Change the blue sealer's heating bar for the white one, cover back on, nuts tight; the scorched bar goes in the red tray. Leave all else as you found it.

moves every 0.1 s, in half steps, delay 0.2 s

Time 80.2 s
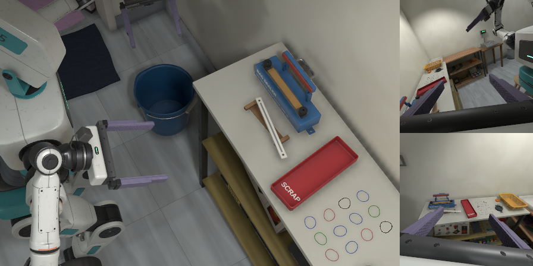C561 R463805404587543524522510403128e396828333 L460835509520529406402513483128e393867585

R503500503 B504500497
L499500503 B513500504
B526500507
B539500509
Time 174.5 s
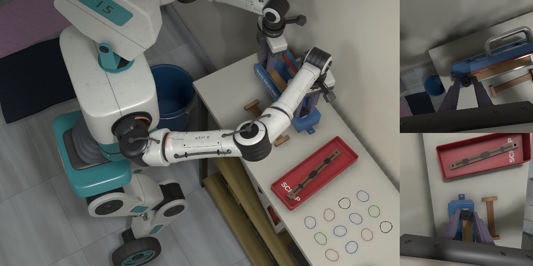C561 R569885481500600500408500460034e523821422 L544885527500600500541500409036e480831562

R500500500500384500500 L500500500500382500500
R500500500499382498500 L500500500500382500500
R500500500500382500500 L498502501500382500500
R500500500500382500500 L498500501500382500500e500494500
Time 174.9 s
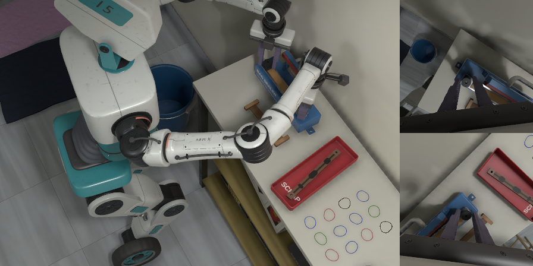C561 R569885481500600500484500401034e523823422 L544885527500600500599500485036e479831563

R501500502500382500500 L500500500500382500500
R500500500500382500500e500502500 L500500500500382500500
R500500500500382500500 L500500500498384501500
R500500500500384500500 L500498500498384501500e500496500
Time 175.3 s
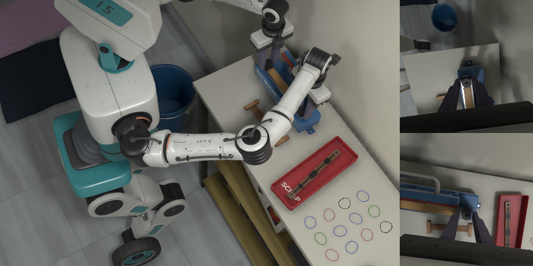C561 R569885481500600500567500426034e524825422 L544885527500600500573499568036e479830563

R500500500500384500500 L500500500500382500500
R500500500500382500500 L500500500500382500500e501490497
R500500500500382500500 L500500500500382500500
R500500500500382500500 L500500500500382500500
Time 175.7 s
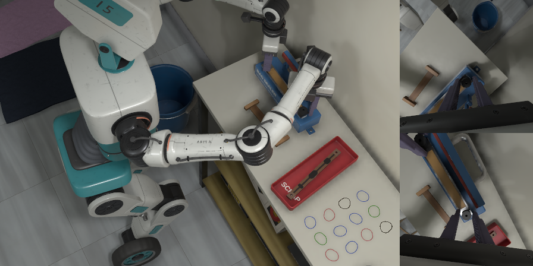C561 R569885481500600500600500505034e524826421 L544885527500600500494500600036e479829563

R500500500500382500500 L499502498498382501500
R500502500498382501500 L500500500498382501500e500494500
R500500500500382500500 L501500502500382500500
R500500500500382500500 L500500500500382500500
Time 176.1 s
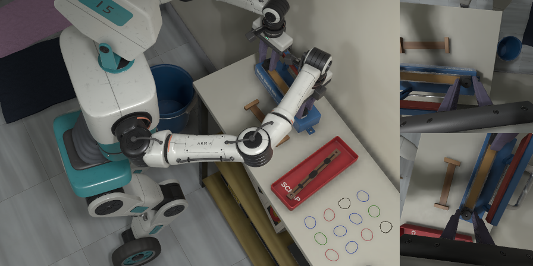C561 R569885481500600500568500574034e524828421 L544885527500600500425500567036e479829563

R500500500499384498500 L499500498500384500500
R500500500500384500500 L500500500500384500500e499492498
R499500498498386501500 L501500502500386500500
R500500500500410500500 L500498500500406500500
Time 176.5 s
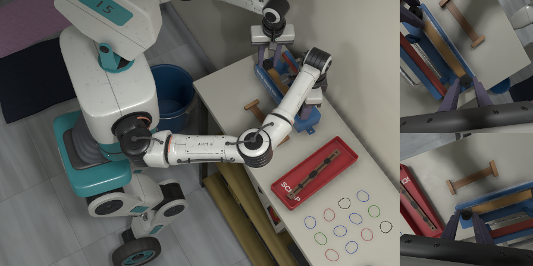C561 R569885481500600500486500599034e525829421 L544885527500600500401500485036e479829563

R501500502500438500500e498492501 L500500500500432500500
R502500499500468500500 L500500500500464500500
hold
R500500500
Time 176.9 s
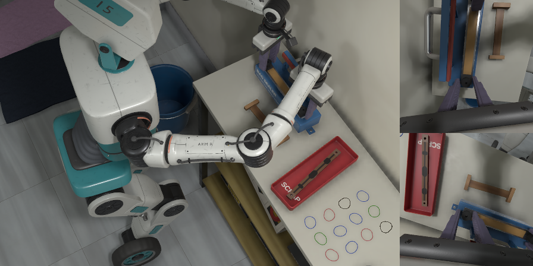C561 R569885481500600500432500573034e525829422 L544885527500600500430500429036e479828562

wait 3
R500500500500500500465 L500500500500500500465
R500500500500508500500 L500500500500508500500
R498500501500540500500 L500500500500540500500
R500500500499574498500 L500502500500574500500e497500503
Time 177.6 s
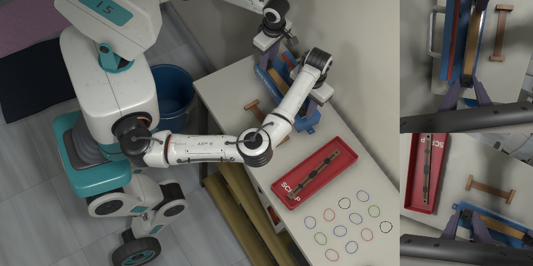C561 R569885481500600500432500573032e525829422 L544885527500600500430500429036e479828562

R500500500500598500500 L499502498500598500500
R500500500500610500500 L499502498500610500500
R500500500500616500500 L499502498500616500500
R500500500500618500500 L499502498500618500500e502500499
